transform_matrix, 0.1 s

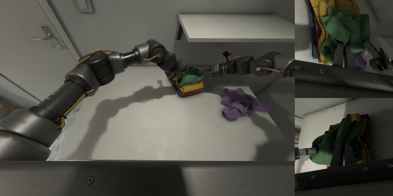R 644 -333 121, 47 63 -62, 39 -77 -50, 6. L 613 -215 127, 33 -62 -71, 10 -73 68, 5. Base. Head 0 54. Camera 123 0 574, 58 0 -81, 0 -100 0
right matrix: 0.795 0.386 0.469 0.644 0.003 -0.774 0.633 -0.333 0.607 -0.502 -0.616 0.121; gripper: 0.006
left matrix: 0.939 0.101 0.329 0.613 0.295 -0.727 -0.620 -0.215 0.177 0.680 -0.712 0.127; gripper: 0.005
base: 0.000 0.000 0.000
head: 0.000 0.951

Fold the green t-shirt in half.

right matrix: 0.825 0.360 0.435 0.631 0.018 -0.787 0.617 -0.338 0.564 -0.501 -0.656 0.119
left matrix: 0.935 0.101 0.340 0.599 0.300 -0.738 -0.605 -0.220 0.190 0.667 -0.720 0.122; gripper: 0.001
head: -0.001 0.949
